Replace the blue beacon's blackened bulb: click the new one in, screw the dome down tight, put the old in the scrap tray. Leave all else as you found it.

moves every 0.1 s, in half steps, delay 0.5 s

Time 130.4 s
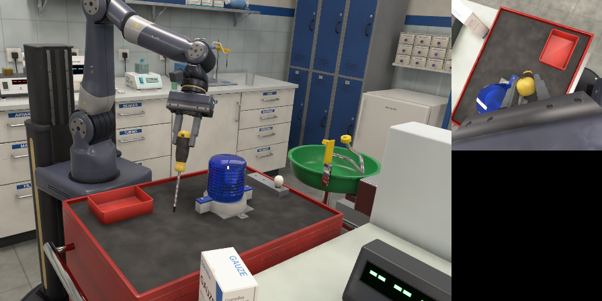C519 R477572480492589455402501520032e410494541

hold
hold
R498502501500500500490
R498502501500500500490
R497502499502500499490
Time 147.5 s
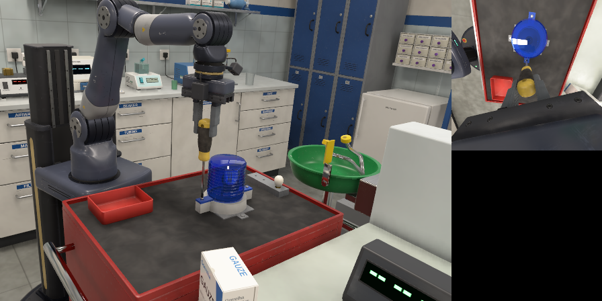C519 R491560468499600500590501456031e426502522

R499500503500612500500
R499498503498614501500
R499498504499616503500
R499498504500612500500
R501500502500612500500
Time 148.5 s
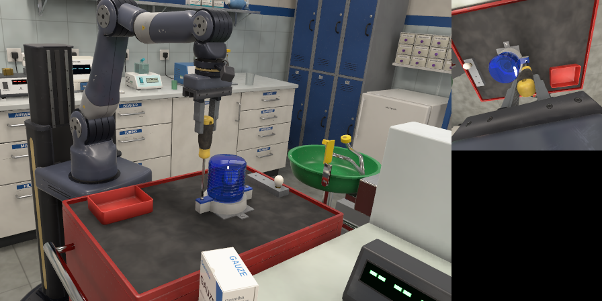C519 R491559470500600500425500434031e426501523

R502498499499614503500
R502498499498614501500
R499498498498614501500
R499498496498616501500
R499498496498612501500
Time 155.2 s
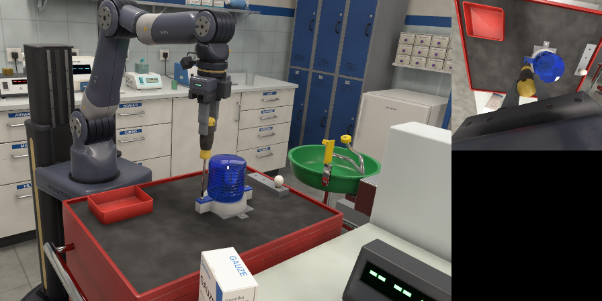C519 R492559469500600500545500589031e427502522

R499504503500404500500
R499504503500386500500
R499504503500384500500
R497504503500384500500
R496504501500386500500
R494504500500382500500
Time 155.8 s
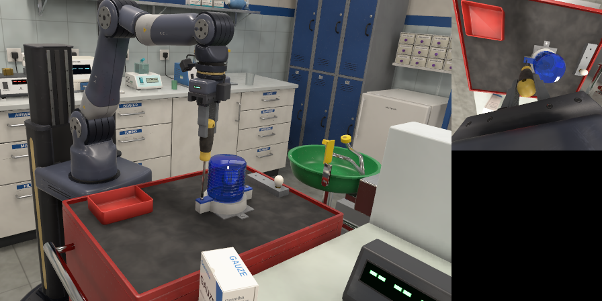C519 R492560468500600500543500591031e427502522

R494504500500382500500
R494504500500384500500
R495504498500384500500
R495504498500382500500
R495504498499384498500
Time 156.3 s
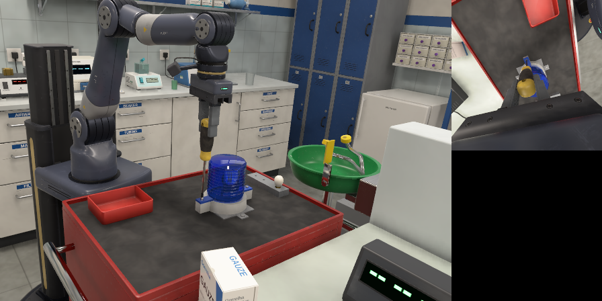C519 R492560470500600500442500582031e427502523

R495504498499384498500
R496504495499384498500
R496504495499386498500
R498504494499386498500
R499504496499382498500
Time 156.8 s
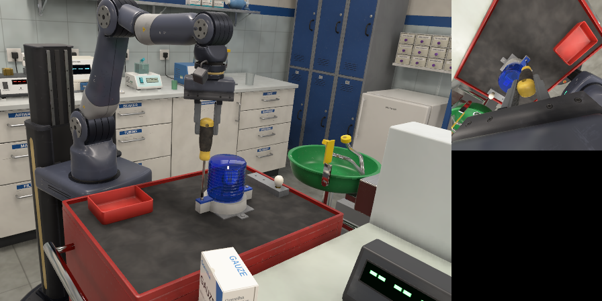C519 R491560470500600501403500477031e426501523

R501504496499384498500
R501504496499386498500
R501504496499384498500
R501504496499384496500
R501502497501392497500
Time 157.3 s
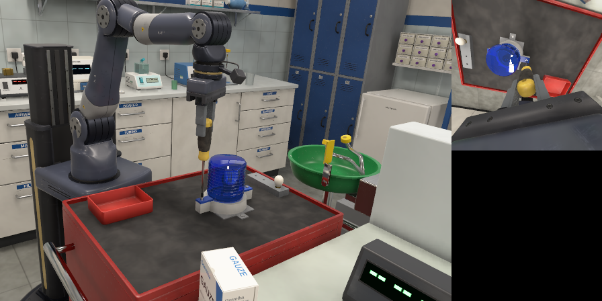C519 R490560469500600501475501403031e426501523

R501494497499430498500
R500488500499484498500
R498486501497542499500
R496494501498590501500
R497498503501610502500
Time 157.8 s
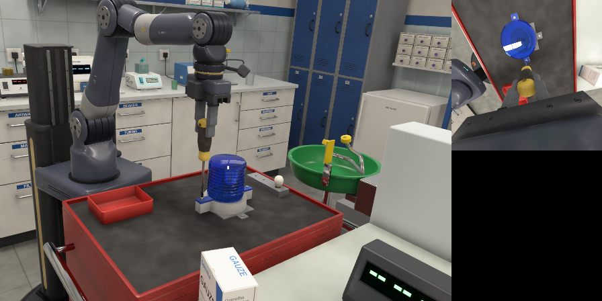C519 R490560468499600501565501424031e426502522

R497498503501614502500
R497498503498612501500
R498498505498614501500
R498498505500616500500
R499500503500614500500
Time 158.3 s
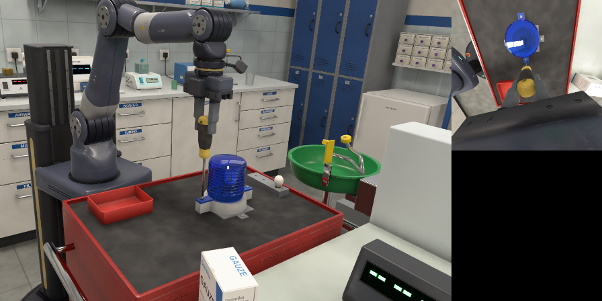C519 R490558468500600500570500428031e426501523

R501500502499614503500
R501498504499612503500
R501498502498612501500
R501498502498614501500
R501498502500614500500
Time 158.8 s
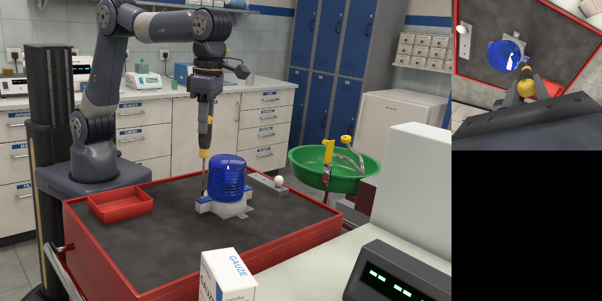C519 R490558469500600500481500402031e426501523

R502500499500614500500
R501498497498614501500
R501498497498614501500
R500498500498614501500
R499498498498612501500
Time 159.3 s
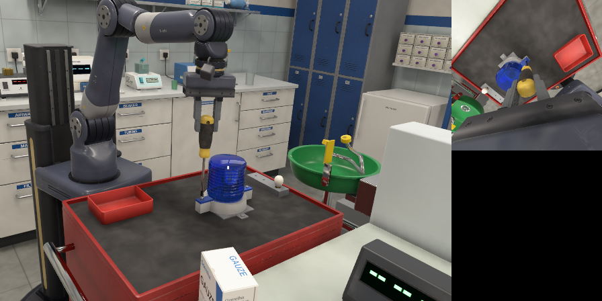C519 R491558470499600500402499481031e426501523

R499498498498612501500
R499498496498612501500
R499498496498614501500
R497500497500606500500
R497508499500566500500
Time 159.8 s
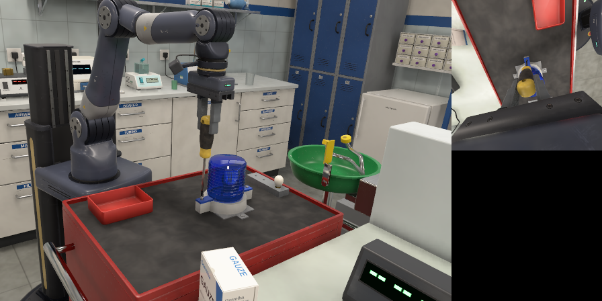C519 R492559469500600500438500578031e427502523

R498514501
R498510501
R498504501500500500500
hold
hold
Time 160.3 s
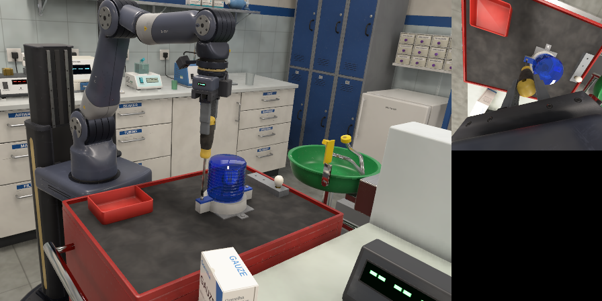C519 R492559468500600500537500593031e427502522

R498502501500450500500
R499502503502402499500
R497502503502384499500
R497502503500382500500
R495502504500380500500
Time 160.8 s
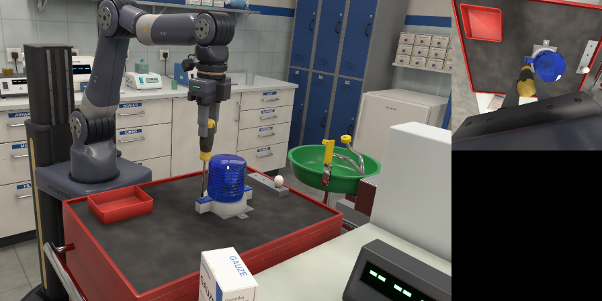C519 R492560468500600500546500589031e427502522

R494502502500380500500
R494502502500380500500
R494504500500382500500
R494504500500382500500
R495504498500380500500
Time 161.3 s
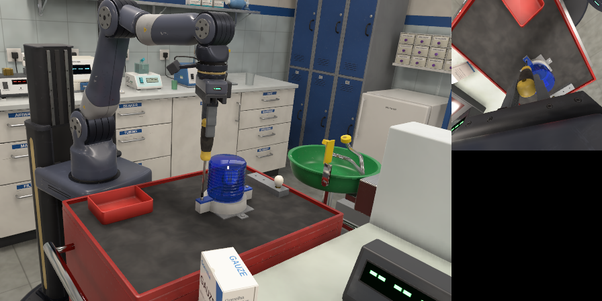C519 R492560469500600500459500591031e427502522

R495504498500382500500
R494504496499382498500
R494504496499382498500
R496504495497380499500
R498504494497382499500
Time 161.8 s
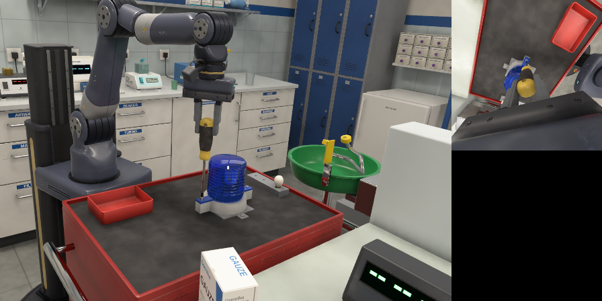C519 R491560470500600501400500505031e426501523

R498504494499382498500
R498504494499380498500
R499502496499382498500
R501502496499380498500
R502502495499378498500
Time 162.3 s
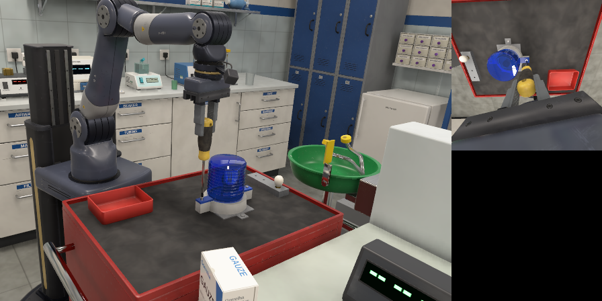C519 R490560470500600501442501419031e426501523

R503502497501382497500
R501502497501382497500
R502502499501382497500
R502502499501380497500
R503502501501382497500
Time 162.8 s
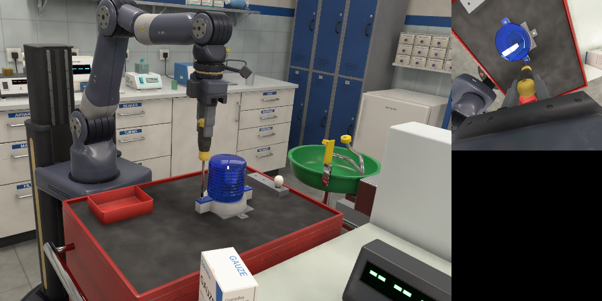C519 R490560468499600501556501417031e426501522

R503502501501390497500
R501502502499430498500
R500502500500474500500
hold
hold
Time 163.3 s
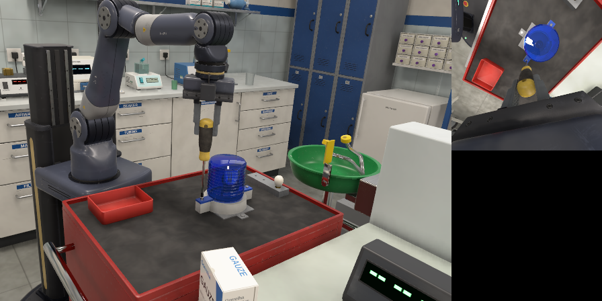C519 R491560468499600500600501502031e427502522

R498494501
R497484503
R494464513
R487452530
R477466566499502498500
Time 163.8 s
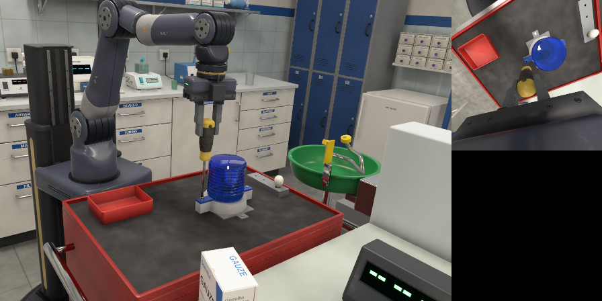C519 R492560468499600500586501552031e427502522

R469486592500508500500
R474496583500528500500
R489500559500554500500
R502500535501578502500
R509498520501594502500
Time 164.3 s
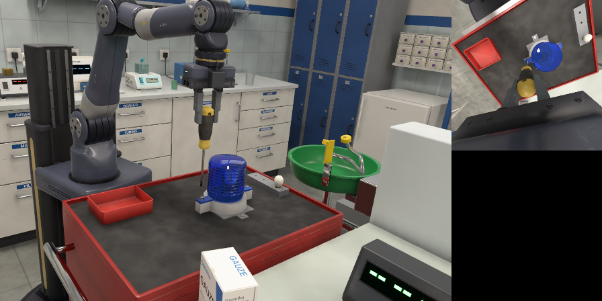C519 R490553473500600500586500551031e425501524

R511498513500602500500
R513498512500604500500
R514498514500602500500
R514500514498604501500
R512500515498602501500
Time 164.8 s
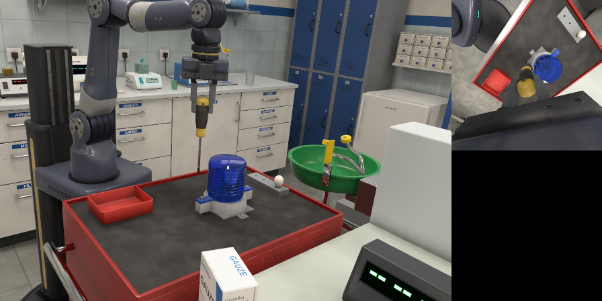C519 R487552490500600500599500516031e416496535

R512500515500604500500
R514498514500602500500
R514498514500604500500
R514498514500604500500
R514498514500604500500
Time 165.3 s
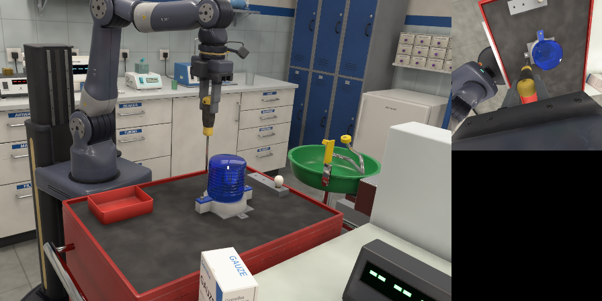C519 R491552493500600500569500428031e418496535

R514498514501602502500
R514498514501602502500
R515500514498604501500
R515500514498604501500
R515498514500602500500
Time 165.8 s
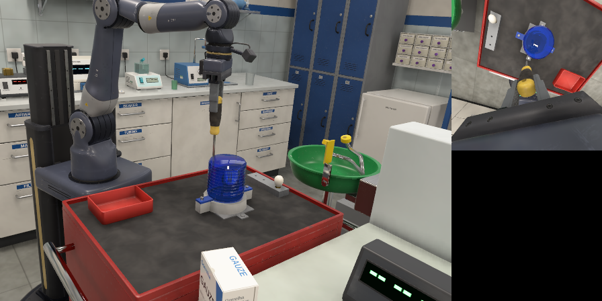C519 R495552498500600500470500405031e420496536

R517498511500602500500
R522498501498604501500
R528498490498604501500
R533498484500602500500
R537498478500604500500
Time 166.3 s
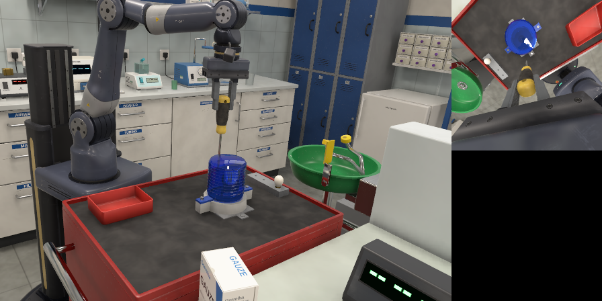C519 R500552502500600500404500471031e423497536

R538498476498602501500
R536498477498600501500
R536498477499598498500
R532498478500592500500
R526500482500572500500
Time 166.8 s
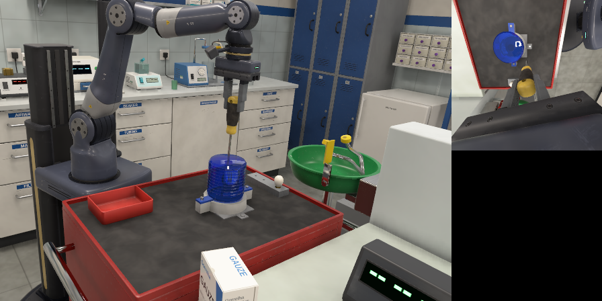C519 R508552500500600501423500563031e429500534

R517504488498552501500
R506512494498530501500
R501518497500512500500
R498512501
hold
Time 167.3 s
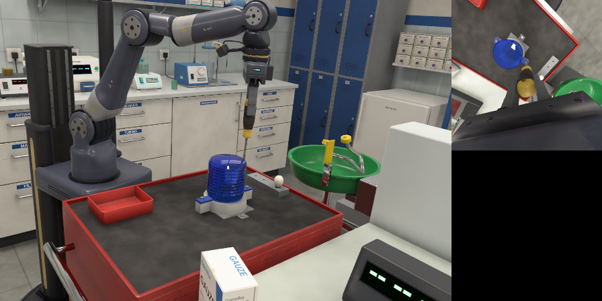C519 R518552494500600501501499600031e441507528

hold
hold
hold
hold
hold
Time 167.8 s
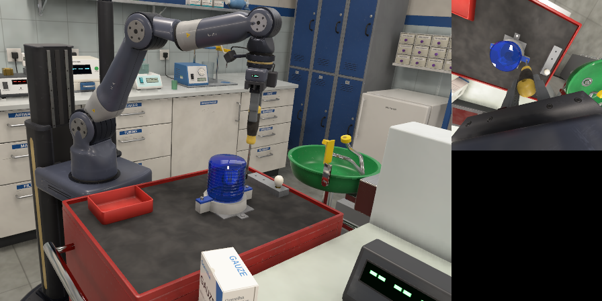C519 R520555493500600500521500598031e443509526

R497498499500502500500
R497500499
R502514499
R506528498
R504528499
R500518500
R496508501
hold
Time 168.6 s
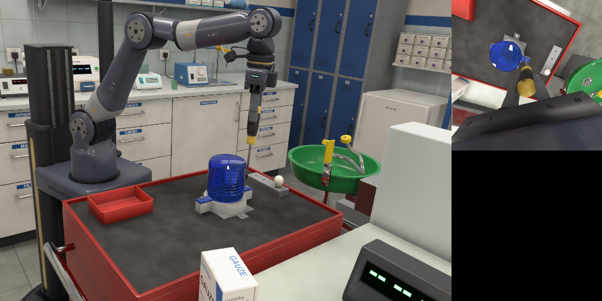C519 R520556493500600500521500598031e443509526

hold
hold
R498504501502452499500
R497504503502404499500
R497504503502386499500
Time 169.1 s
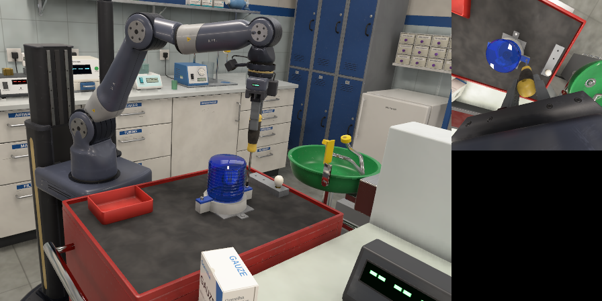C519 R521561492500600500521500598031e444509526

R495504504500386500500
R495506504500386500500
R494504502500386500500
R492502501502384499500
R492502501502384499500
R492502501500386500500
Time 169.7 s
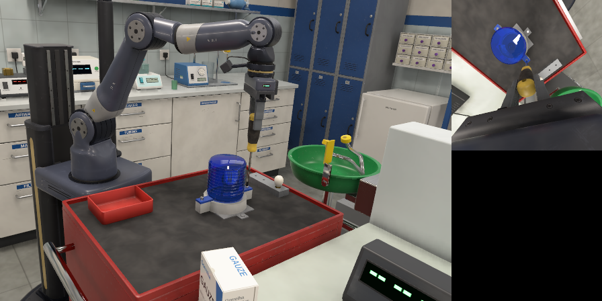C519 R521561493501600500465500594031e444509527

R493502498500384500500
R492502496500384500500
R492502496500386500500
R494502496500386500500
R494502496500384500500
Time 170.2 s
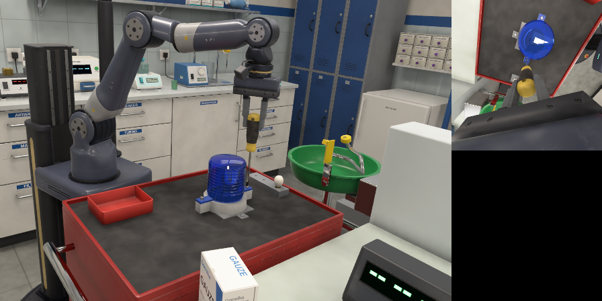C519 R520561494501600500401501514031e442508527

R495502493500386500500
R495504493500388500500
R498502494499386498500
R498502494497384499500
R500502494499386498500
